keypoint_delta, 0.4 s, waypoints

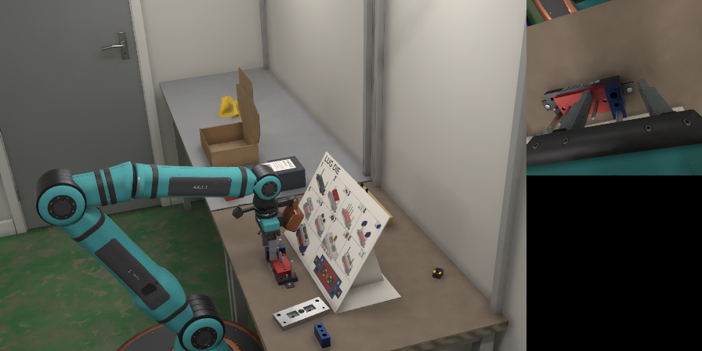R -51 1065 1595, 0 100 0, -26 0 97, 72. Base. Camera 1108, -3 46 89, 100 6 0

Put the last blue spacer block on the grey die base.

R501465498 B500500500
